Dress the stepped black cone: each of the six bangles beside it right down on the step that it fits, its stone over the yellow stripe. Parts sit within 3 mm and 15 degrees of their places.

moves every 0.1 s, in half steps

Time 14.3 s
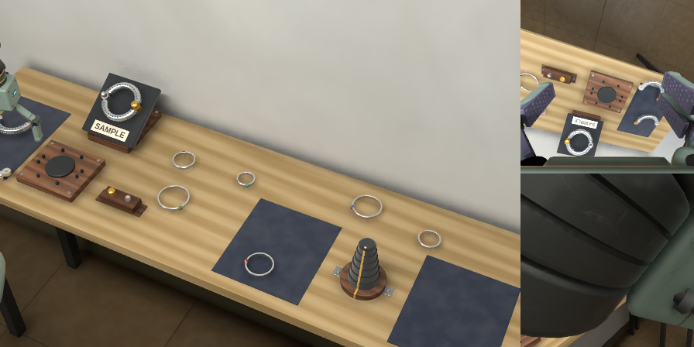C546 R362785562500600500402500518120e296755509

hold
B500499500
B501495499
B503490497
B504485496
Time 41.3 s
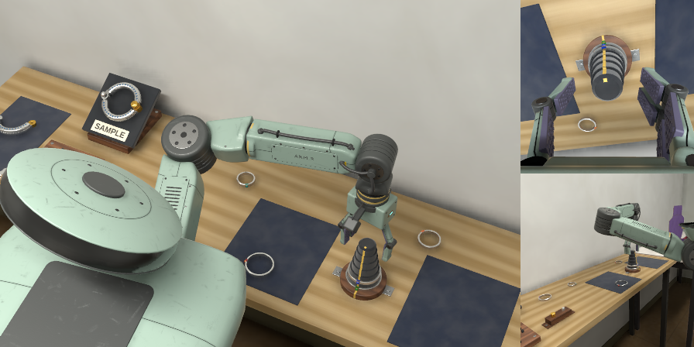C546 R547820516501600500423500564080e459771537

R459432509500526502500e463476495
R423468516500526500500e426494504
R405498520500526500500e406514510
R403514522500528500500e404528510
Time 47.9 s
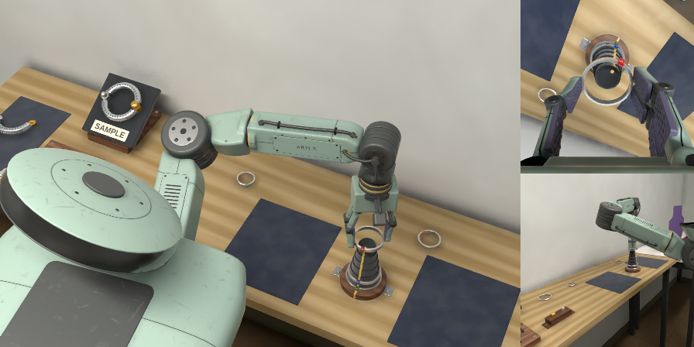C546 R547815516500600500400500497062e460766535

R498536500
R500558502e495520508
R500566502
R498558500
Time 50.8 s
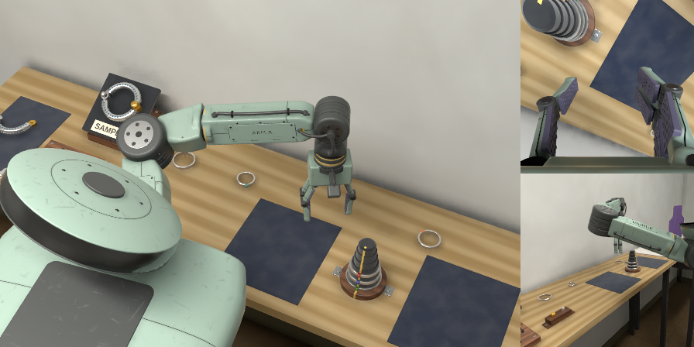C546 R525816536500600500400500497073e436769536

R422524573e427524496
R420524575e429522492
R422522575500498500500e435522489
R420522575
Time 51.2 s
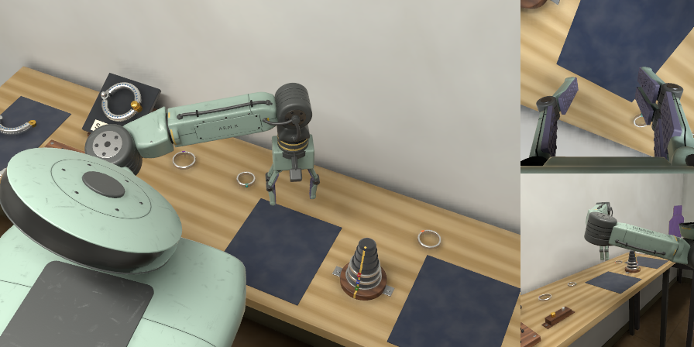C546 R508821552501600499400501496073e420775535

R420522575
R422522575
R422522573e455514484
R420522575502498502500
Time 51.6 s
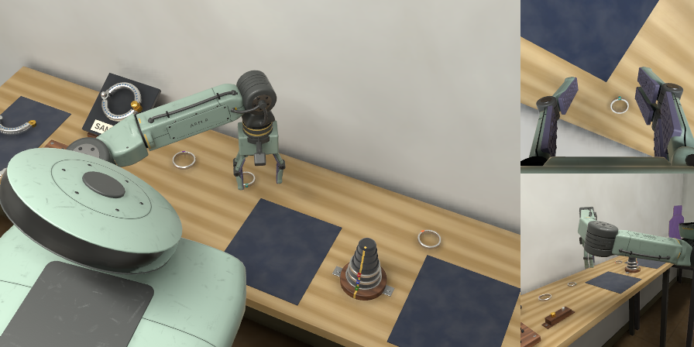C546 R492825567501600499400501496073e409780532

R422522573
R422524573
R420524575e479512492
R424522573e485508493
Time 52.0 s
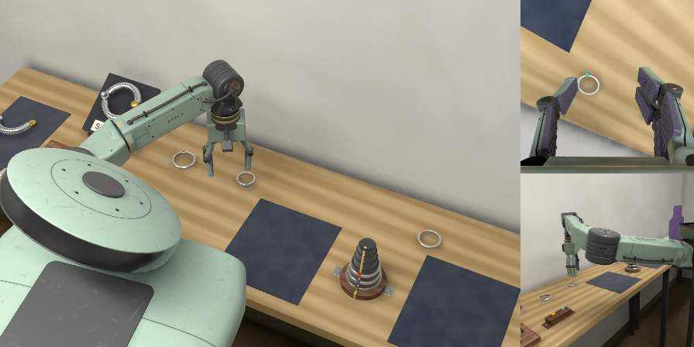C546 R473831585500600499400500495073e403784530

R420522575e490512497
R422526573e494516500
R422526575e500518504
R429528568502498500500e507516507
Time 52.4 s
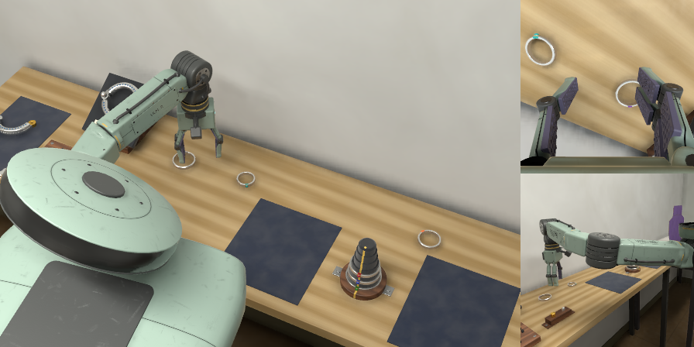C546 R455836601500600499400500495073e401788530

R440528557e509512507
R463526539
R482524522
R493514509
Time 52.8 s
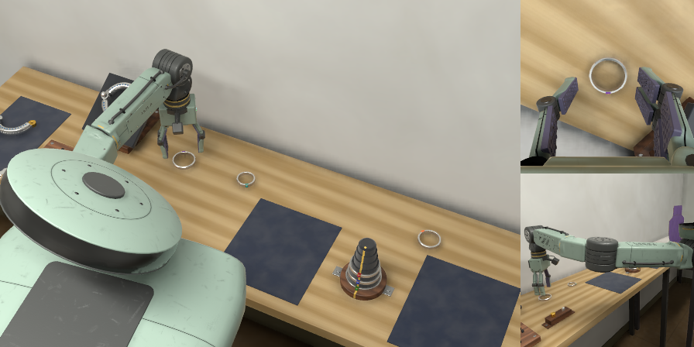C546 R445842610501600500400501494073e403791531

hold
R502500500
hold
hold
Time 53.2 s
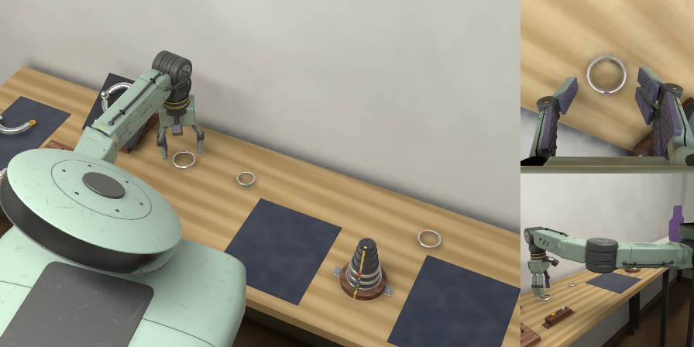C546 R445843611500600500400500494073e403791531

hold
R500514500
R500530502
R500534502
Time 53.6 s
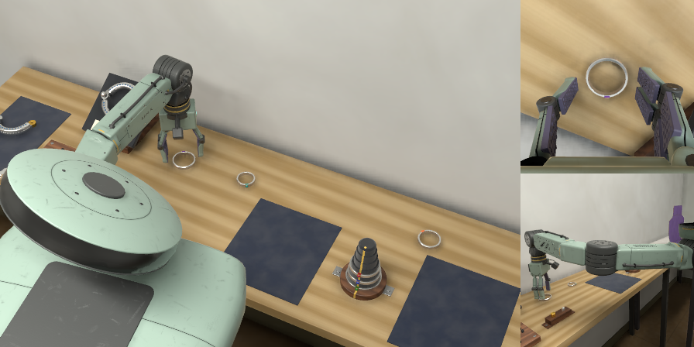C546 R445847611500600500400500494074e403793531

R502528500
R502514500
R500504500
hold
hold
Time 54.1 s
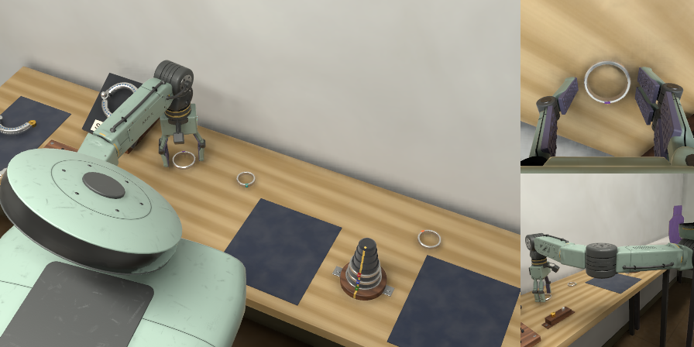C546 R445850611500600500400500494073e402795531

R500500500500500500460
R500500500500500500460
R500500500500500500460
R500500500500500500460
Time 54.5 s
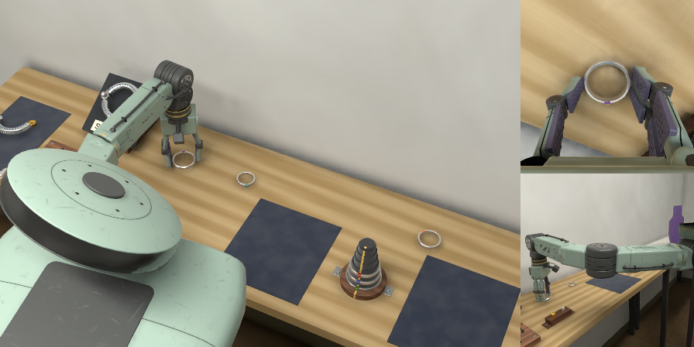C546 R445850611500600500400500494057e402795531

R500500500500500500460
R500500500500500500490
R500500500500500500490
R500500500500500500490
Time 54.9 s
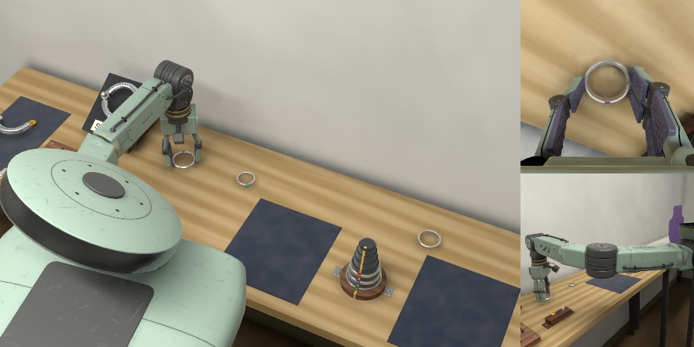C546 R445850611500600500400500494056e402795531

hold
hold
R500496500
R500480500500508500500
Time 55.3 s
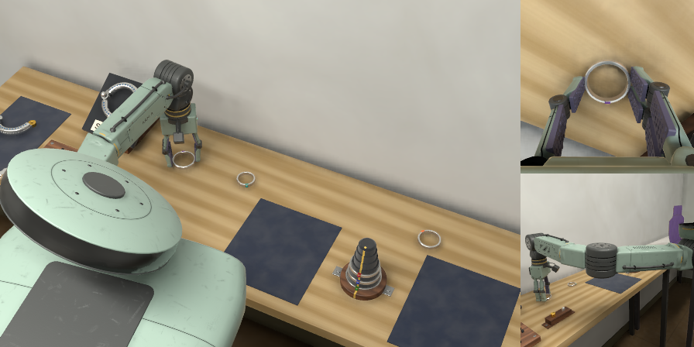C546 R445849611500600500400500495056e402795531

R506462496500518500500
R530454471500526500500e498472498
R556452447500534502500e494472495
R569458434500540502500e494478495
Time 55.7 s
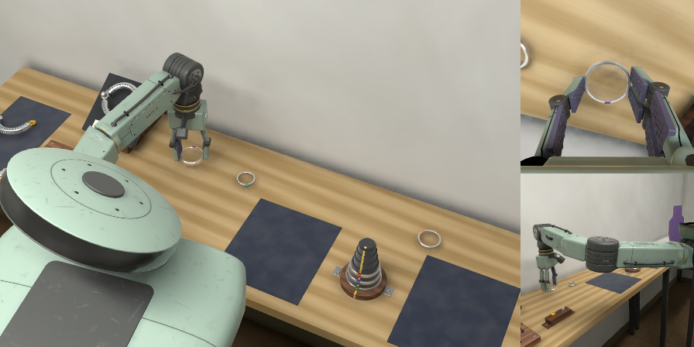C546 R453839603499600501401499517056e401790530

R574464430498540500500e498484496
R576470427498538498500e504482500
R578472427498538498500e508484501
R578472427498540500500e517486507
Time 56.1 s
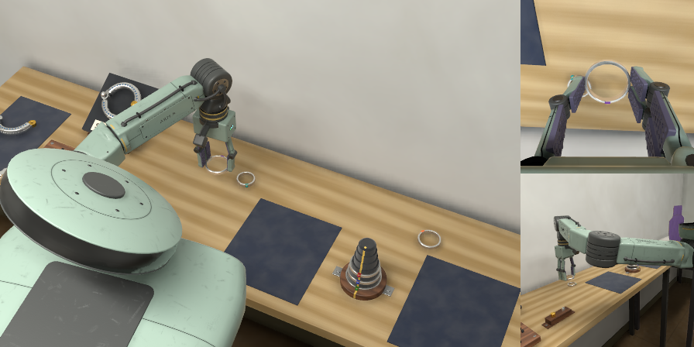C546 R470833588500600501411499545056e401786529

R578472427498540500500e521490510
R578474427498540500500e523488510
R578474427498538498500e529484512
R578476427498538500500
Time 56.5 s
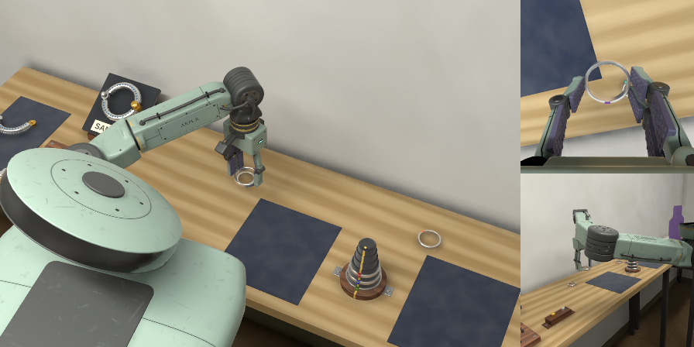C546 R487827572500600500428499569056e407783532

R576476429498538500500
R576476429500538500500
R574476430500538498500e545486514
R574476428498538498500e553482514
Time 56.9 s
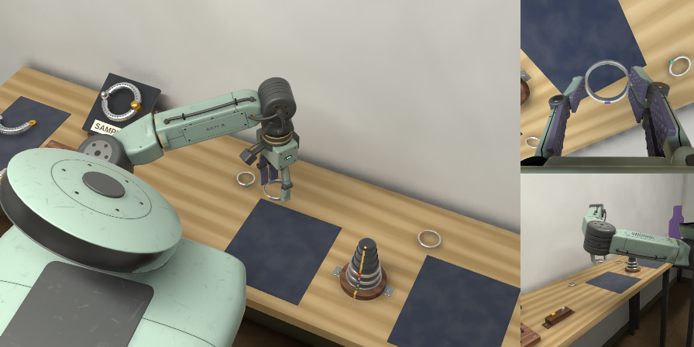C546 R502822558500600501448499585056e416780535

R578476427498538500500e561484515
R578476427500538500500e569486514
R578478427500540500500e571488512
R576478427498538498500e575490510
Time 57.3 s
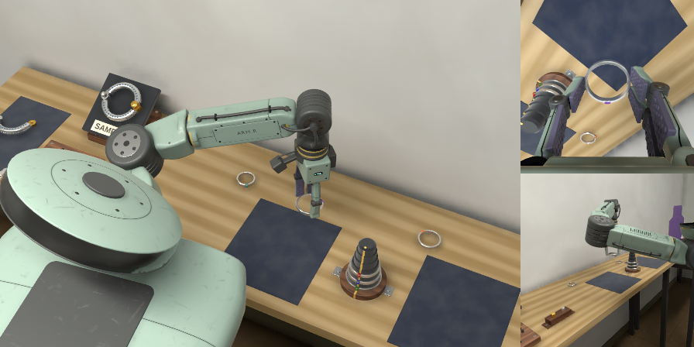C546 R521816540499600500479500598056e431777538

R578480427498538498500e579488506
R578486427500538500500e582486501
R576490429500538500500e584492499
R573496434500538498500e580496495
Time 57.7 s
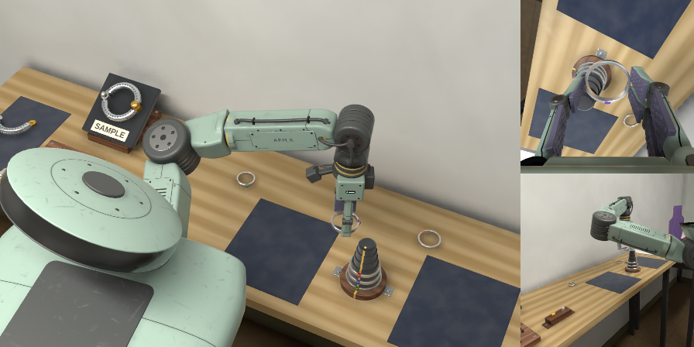C546 R536813526499600500505500600056e450774539

R562504443500538498500
R545506458500538498500
R528506474500542500500
R513504487500556500500e512490495
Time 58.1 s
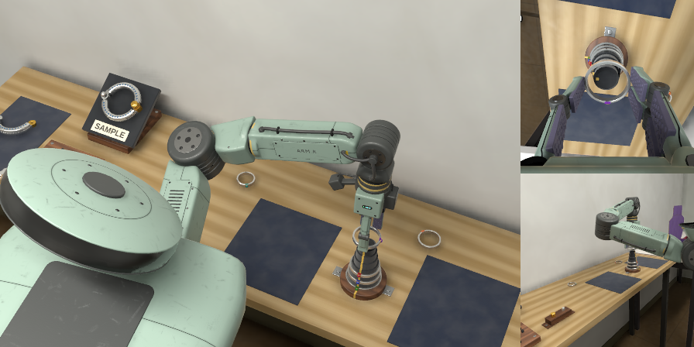C546 R546814516500600500534500594056e462776538

R504502496500574498500e498486496
R498498500498588498500
R498500502498596500500e500506502
R500502502500602502500e500492498
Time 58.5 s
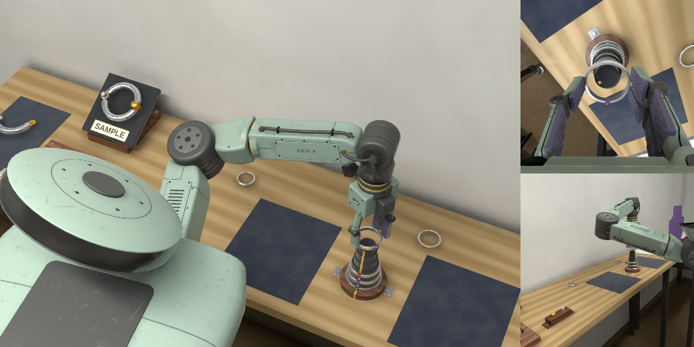C546 R547815516500600499584500555056e462775538

R500500500502602500500e502502500
R500500498500602500500e498494498
R500500500500600500500e498494498
R500498500500584500500
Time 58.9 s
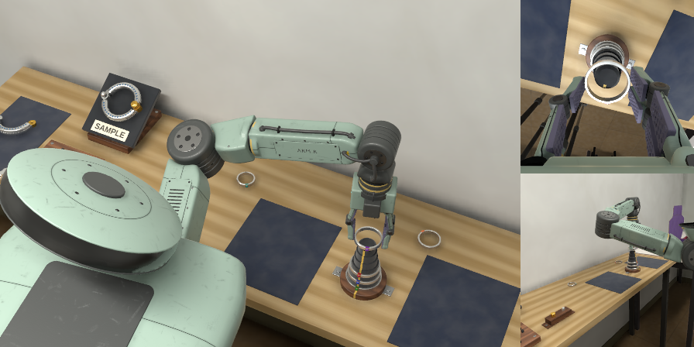C546 R547815516500600500596500473056e462774537

R500500500500562500500
R500500502500534500500e500506502
R500500500500512500500
hold
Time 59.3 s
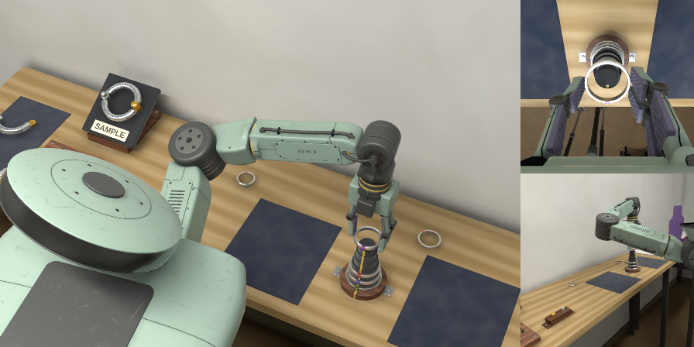C546 R547814516500600500588500453056e463776538

hold
R500522500
R500542500
R500552500
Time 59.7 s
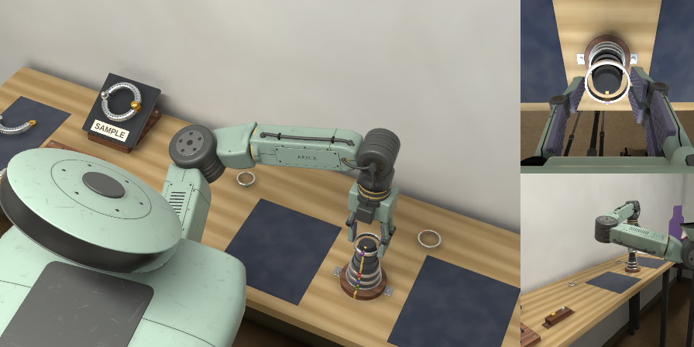C546 R547821516500600500588500453056e462779539

R498552500e493522507
R498542500
R500532500
R500526498
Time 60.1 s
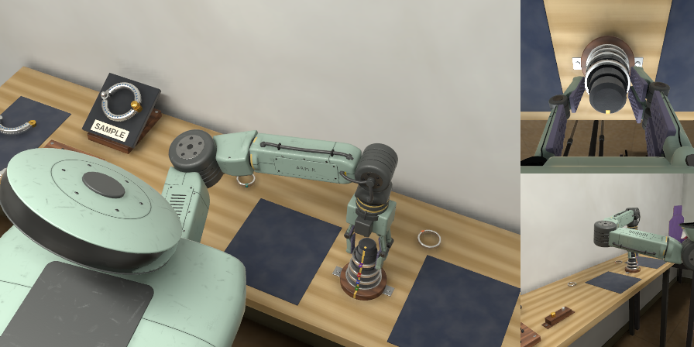C546 R547829515500600500588500453056e461784540

R500522500
hold
hold
hold
R500500500500500500511
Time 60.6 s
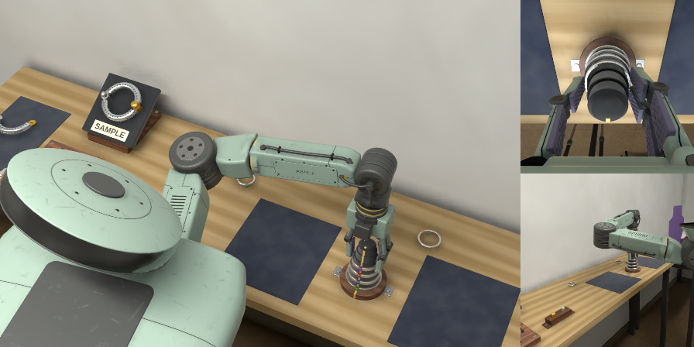C546 R547832516500600500588500453056e461785540

hold
hold
hold
hold
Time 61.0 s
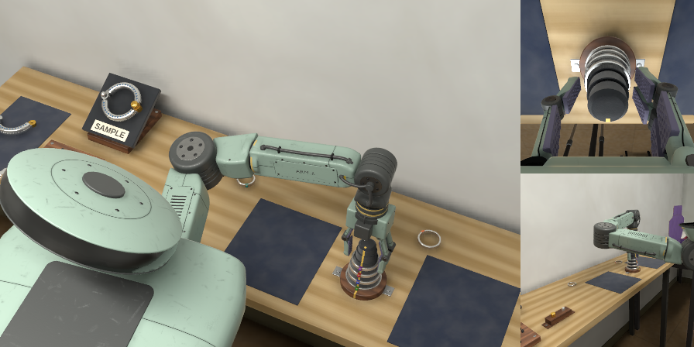C546 R547832516500600500588500453067e461785540

hold
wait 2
R500480500500494500500
R500456500500488500500
R502426500500480500500e505456490
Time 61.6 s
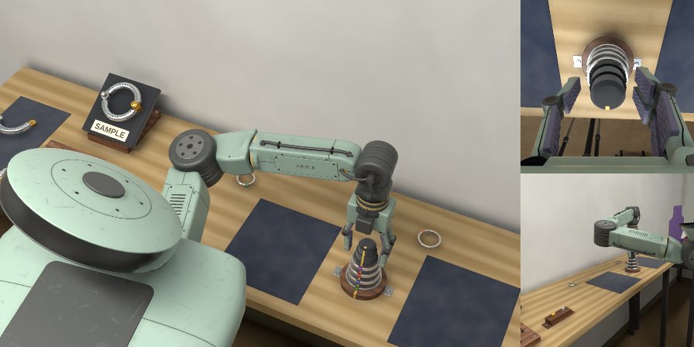C546 R547827516500600500590500457067e462783540

R508410505500474500500e511446485
R538432525500472500500e533456481
R568470547500472500500e556476479
R585502557500472500500e569498480
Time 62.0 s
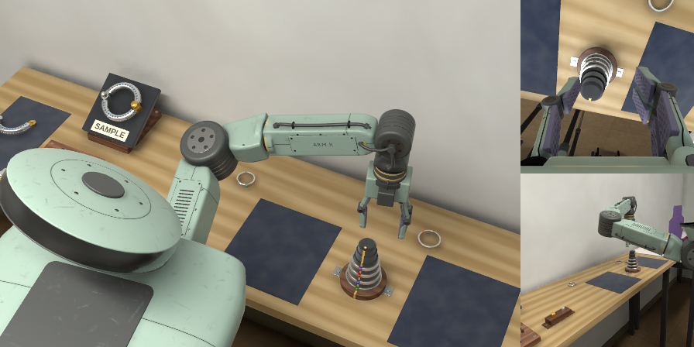C546 R557813522500600500598500479067e468774536

R585526559500472500500e571512480
R579550556502470500500e567524482
R573566552502470498500e561532485
R570576548502472498500e559538483
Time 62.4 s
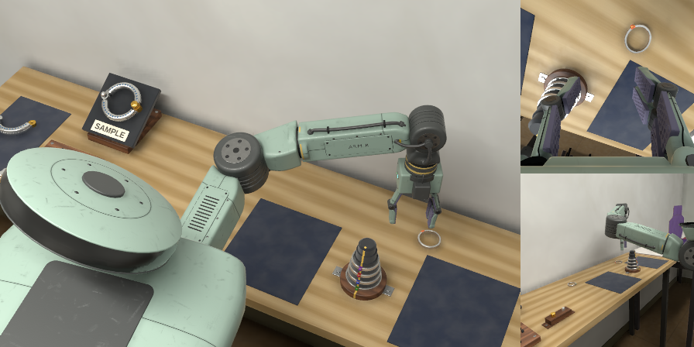C546 R574824534500600499600501501067e484779532

R564580545502472498500e556536479
R558578541502470500500e554536475
R549570534502472500500
R534554523504478498500
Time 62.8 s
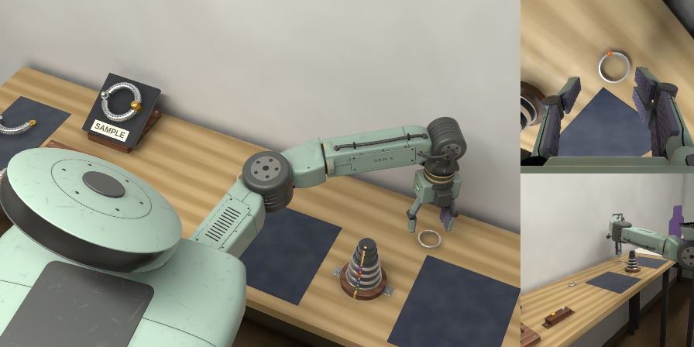C546 R585839542499600499598501522067e497786526

R517538513504482498500
R507520507
R502506502500498500500
hold
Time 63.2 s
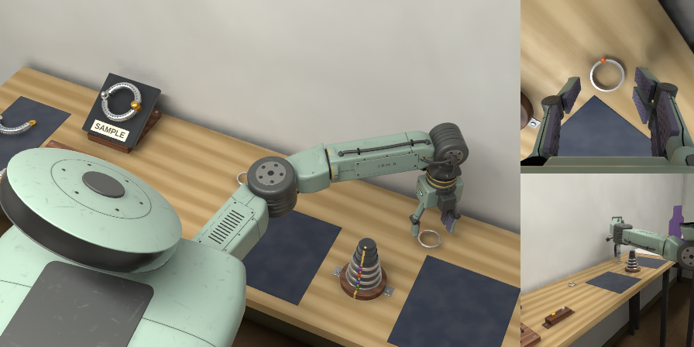C546 R587842543500600500596500528067e499789525

hold
R500518500
R500532498
R500534498
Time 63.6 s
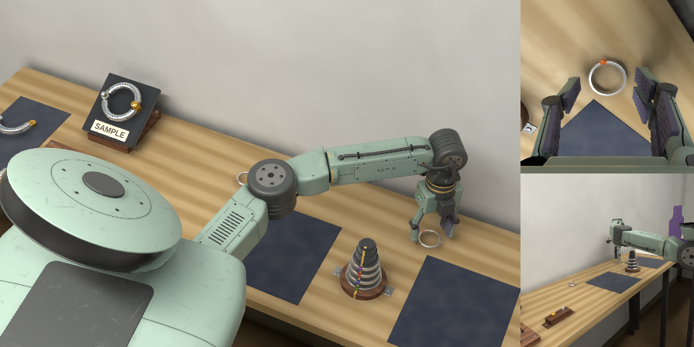C546 R587847543500600500596500528067e499791526

R500526498
R500516498
R500506500
hold
hold
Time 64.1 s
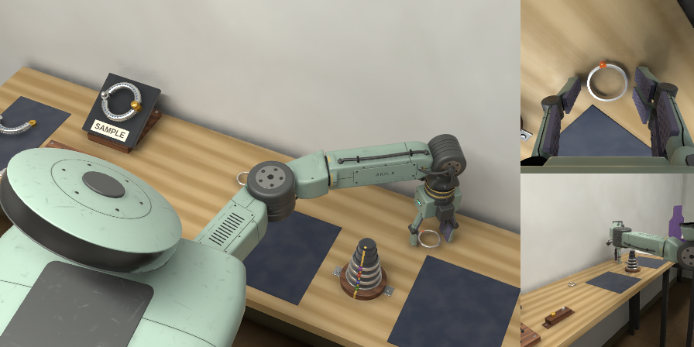C546 R587850543500600500596500528067e498793526

R500500500500500500460
R500500500500500500460
R500500500500500500460
R500500500500500500460
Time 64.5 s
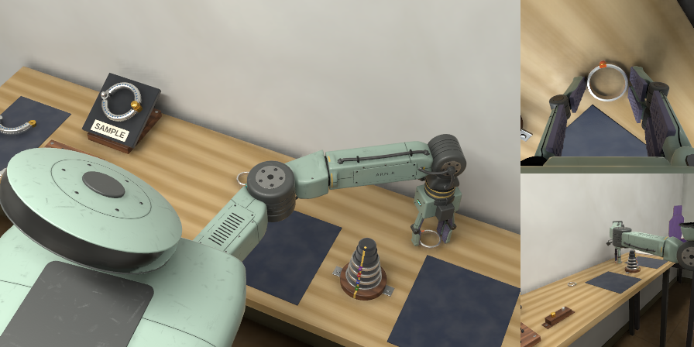C546 R587850543500600500596500528051e498793526

R500500500500500500460
R500500500500500500490
R500500500500500500490
R500500500500500500490
